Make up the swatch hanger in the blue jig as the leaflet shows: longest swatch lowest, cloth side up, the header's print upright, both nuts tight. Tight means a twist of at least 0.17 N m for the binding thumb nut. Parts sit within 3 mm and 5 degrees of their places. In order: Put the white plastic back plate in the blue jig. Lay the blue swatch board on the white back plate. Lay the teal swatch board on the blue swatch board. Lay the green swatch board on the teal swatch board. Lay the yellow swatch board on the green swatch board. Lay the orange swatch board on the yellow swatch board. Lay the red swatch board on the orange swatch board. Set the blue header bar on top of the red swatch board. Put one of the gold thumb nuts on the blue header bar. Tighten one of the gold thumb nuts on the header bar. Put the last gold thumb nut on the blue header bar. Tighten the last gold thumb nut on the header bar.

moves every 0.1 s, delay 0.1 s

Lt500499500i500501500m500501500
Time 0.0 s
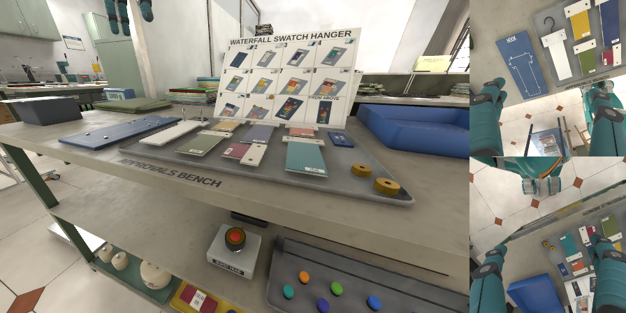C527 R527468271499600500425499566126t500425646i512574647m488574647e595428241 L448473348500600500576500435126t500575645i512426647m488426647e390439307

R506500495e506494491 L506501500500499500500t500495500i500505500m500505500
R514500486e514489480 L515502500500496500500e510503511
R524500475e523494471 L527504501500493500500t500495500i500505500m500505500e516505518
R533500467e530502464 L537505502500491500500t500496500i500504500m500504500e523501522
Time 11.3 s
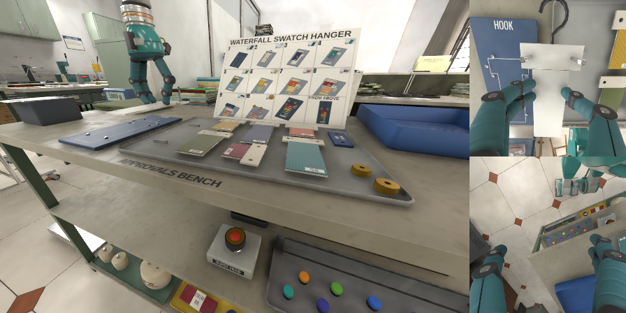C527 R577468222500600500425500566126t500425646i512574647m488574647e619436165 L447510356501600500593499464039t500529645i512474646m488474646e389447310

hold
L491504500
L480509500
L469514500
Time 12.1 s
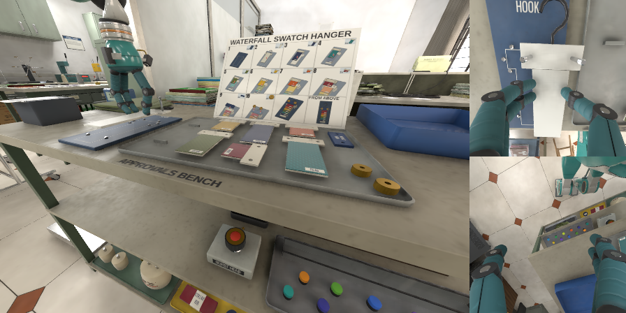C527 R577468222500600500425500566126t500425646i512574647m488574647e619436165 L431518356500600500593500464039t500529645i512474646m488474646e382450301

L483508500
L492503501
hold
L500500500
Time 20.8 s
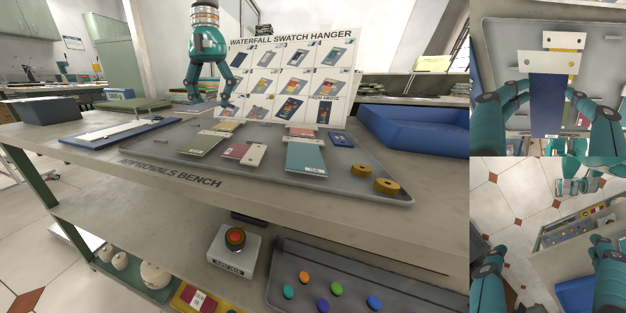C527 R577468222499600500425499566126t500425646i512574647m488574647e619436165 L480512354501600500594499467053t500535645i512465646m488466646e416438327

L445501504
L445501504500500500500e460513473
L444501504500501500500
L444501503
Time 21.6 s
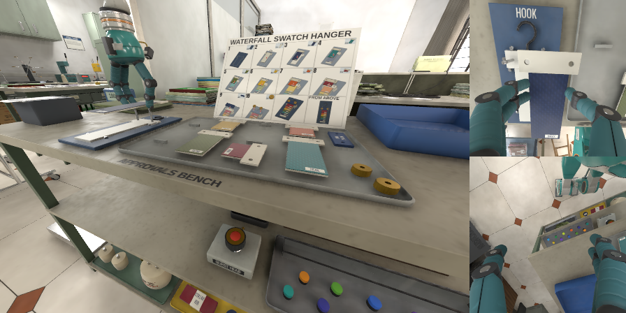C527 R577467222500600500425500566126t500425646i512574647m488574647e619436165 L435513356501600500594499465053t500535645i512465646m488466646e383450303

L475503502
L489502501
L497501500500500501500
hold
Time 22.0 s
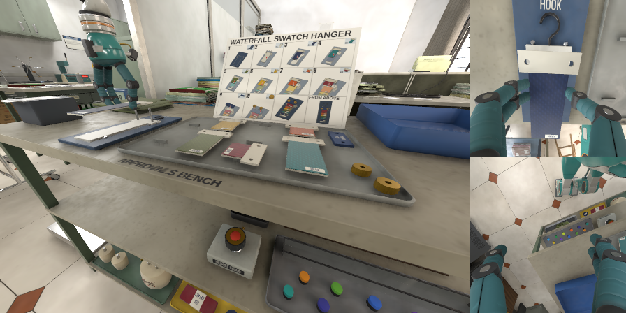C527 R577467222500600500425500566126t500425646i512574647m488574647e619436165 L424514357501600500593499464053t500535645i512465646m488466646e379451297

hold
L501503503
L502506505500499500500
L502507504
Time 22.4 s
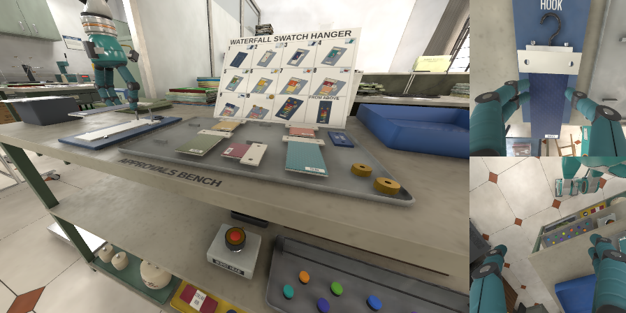C527 R577467222500600500425500566126t500425646i512574647m488574647e619436165 L424515358500600500594500465053t500535645i512465646m488466646e379451298

L502507502
L501506500
L500505500
L500503500
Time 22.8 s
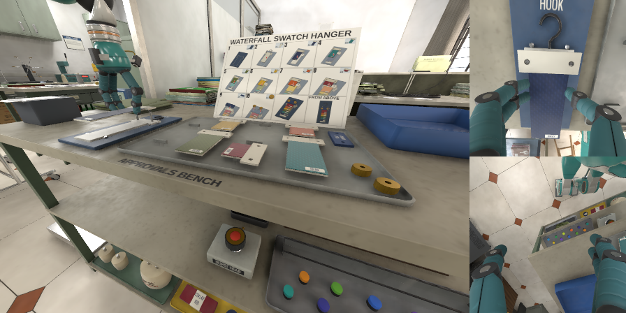C527 R577467222500600500425500566126t500425646i512574647m488574647e619436165 L424517358500600500594500465053t500535645i512465646m488466646e380451299

hold
hold
L500507500
L500514500
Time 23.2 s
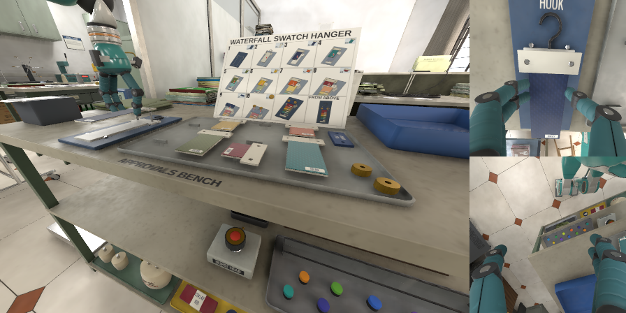C527 R577467222500600500425500566126t500425646i512574647m488574647e619436165 L424518358500600500594500465053t500535645i512465646m488466646e380451299

L500516500
L500515500
L500511500
L500508500t500487497i500510498m500510498
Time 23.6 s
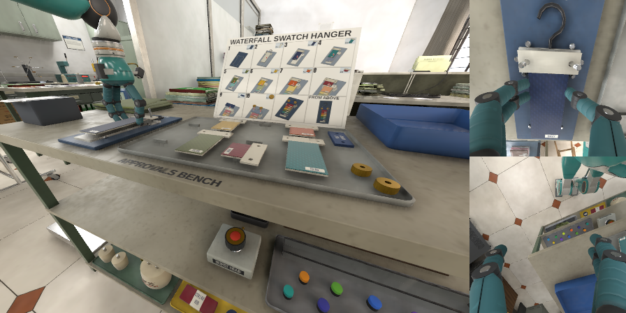C527 R577467222500600500425500566126t500425646i512574647m488574647e619436165 L424525358500600499594500465053t500535645i512465646m488466646e381451300

Lt500496500i500504500m500504500
Lt500501500i500499500m500499500
Lt500502500i500498500m500498500
Lt500503499i500496500m500496500
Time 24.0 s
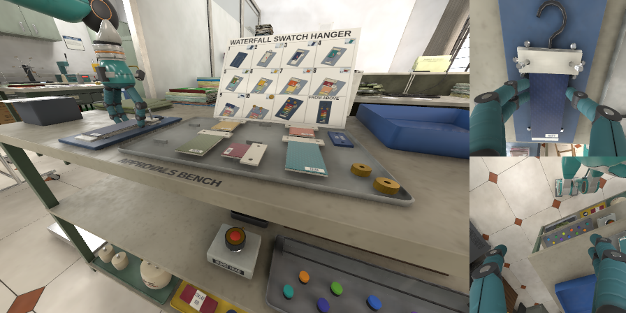C527 R577467222500600500425500566126t500425646i512574647m488574647e619436166 L424526358500600500594500465055t500537646i512465646m488465646e381451300

Lt500502500
Lt500502500i500495501m500495501
hold
Li500495501m500495501
Li500495501m500494501
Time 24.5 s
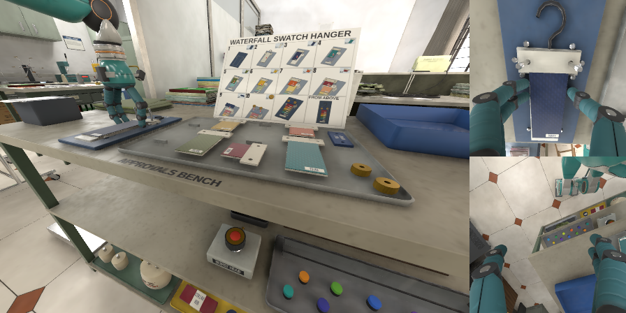C527 R577467222500600500425500566126t500425646i512574647m488574647e619436166 L424526358500600500594500465060t500540645i512463646m488464646e381451300

Li500494501
hold
Li500494501m500494501
L498501500t500503500i500491500m500492500
L498491500i500491500m500491500
L500478499i500493500
L509466497i500501500m500501500
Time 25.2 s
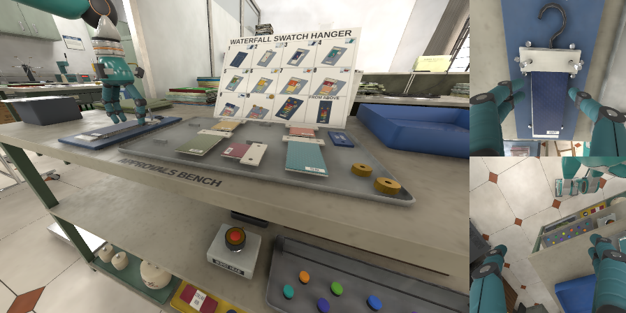C527 R577467222500600500425500566126t500425646i512574647m488574647e619436165 L424523358500600500594500465071t500542645i512454647m488455647e381451300

L519464492i500504500m500504500
L534476487e508491510
L546492483
L551500480
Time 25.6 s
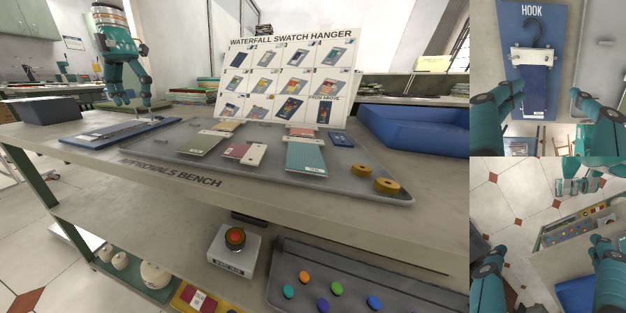C527 R577467222500600500425500566126t500425646i512574647m488574647e619436165 L433511355501600500594500465069t500543645i512456647m488457647e382450301

L551501480i500501500
L551501480500499500500
L551501481
L552501480
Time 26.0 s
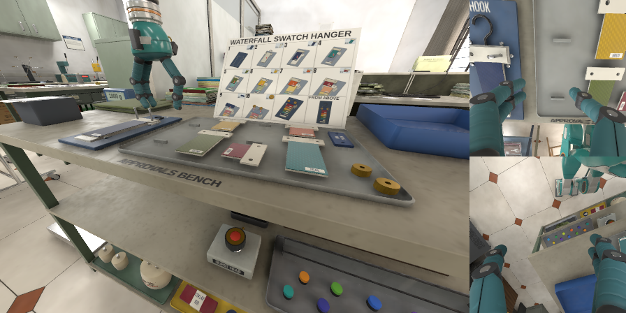C527 R577467222500600500425500566126t500425646i512574647m488574647e619436165 L455511347500600500594500466069t500543645i512457647m488457647e390446311

L551500480
L552500480
L552501480
L551501481
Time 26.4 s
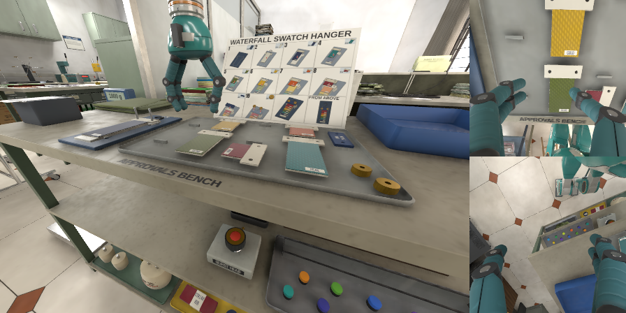C527 R577467222500600500425500566126t500425646i512574647m488574647e619436165 L478512339500600500594500466069t500543645i512458647m488457647e406440323

L551500481e550488517
L551500481500499500500e552493515
L551501480e554493511
L551502480
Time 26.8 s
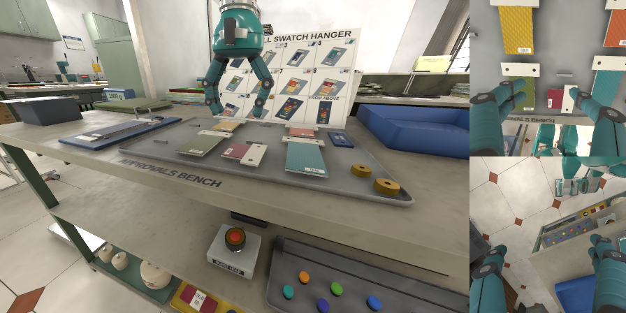C527 R577468222500600500425500566126t500425646i512574647m488574647e619436165 L503512330499600500594501467069t500543645i512458647m488457647e429435331

L548503482
L535505487
L521506492
L514505495
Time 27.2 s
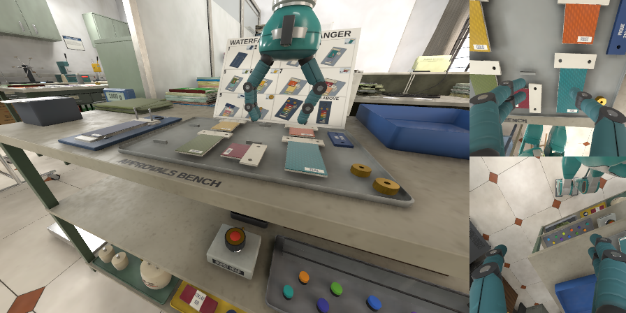C527 R577468222500600500425500566126t500425646i512574647m488574647e619436165 L520513324499600500594501467069t500543645i512458647m488457647e450432332

L513505495
L513505494e511514504
L512504495e505532510
L507503499499499499500e500531509
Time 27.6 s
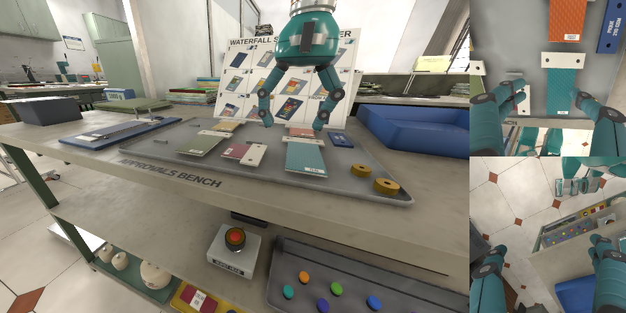C527 R577468222500600500425500566126t500425646i512574647m488574647e619436165 L527516321500600500594500467069t500543645i512458647m488457647e457434333

hold
hold
hold
hold
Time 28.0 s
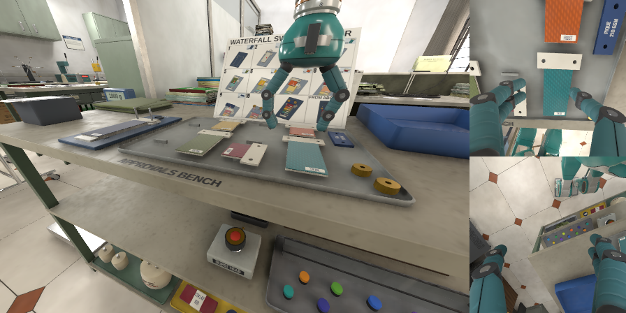C527 R577467222500600500425500566126t500425646i512574647m488574647e619436165 L528516321500600500595500468069t500543645i512458647m488457647e457442335

hold
B501498500
B503493500
B506485500
B508479500
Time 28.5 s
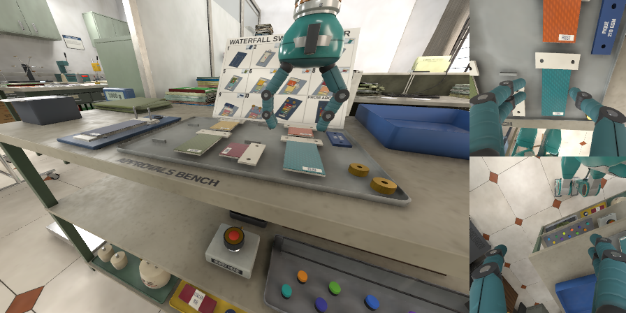C527 R577467222500600500425500566126t500425646i512574647m488574647e619436165 L528516321501600500595499468069t500543645i512458647m488457647e457442335

B508478500
B506483500
hold
hold
